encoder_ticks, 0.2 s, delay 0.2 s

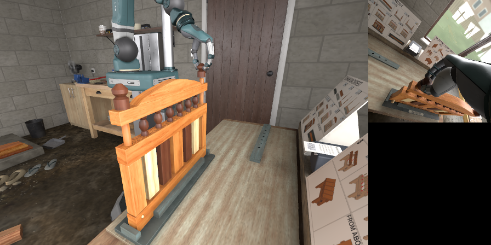R joints -78 3 128 12 0, 142 458 1168, 1 1 -100, 20 98 1, 22, tips 14 27 124, 21 64 126, 3 65 125. Torso joints 756. Base. Camera 750 740 1199, -81 -48 -34, -51 86 -2
1161,2081,3500,2181,2044,22,14,27,124,21,64,126,3,65,125,756,0,0,2048

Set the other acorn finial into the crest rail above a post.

1160,2095,3509,2156,2044,7,15,43,120,20,54,123,4,59,123,756,0,0,2048
